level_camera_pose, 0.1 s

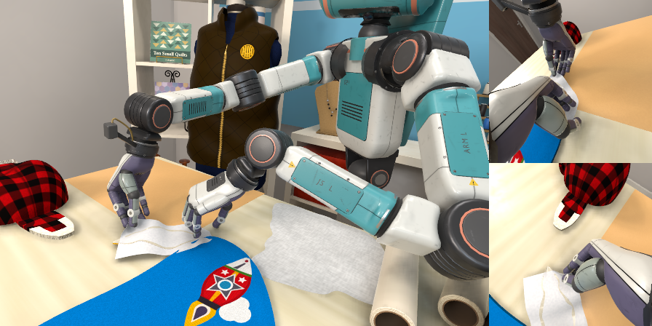R -210 313 520, 32 81 -49, -75 53 39, 0, tips 15 42 123, 21 54 121, 4 49 124, -13 48 120, -28 50 106. L -60 323 544, -4 97 25, 99 0 14, 22, tips 15 -29 122, 21 -66 123, 4 -66 123, -12 -66 120, -27 -69 108. Camera 1122, 2 32 95, 100 -6 0
R447578380532581451425553539000t500500500i500500500m500500500r500500500l500500500 L485581386496597525599500514022t500500500i500500500m500500500r500500500l500500500

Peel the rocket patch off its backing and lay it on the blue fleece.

Rt499503499i500495499m500497499r500501500 L485581386497597525599500514023m499499500
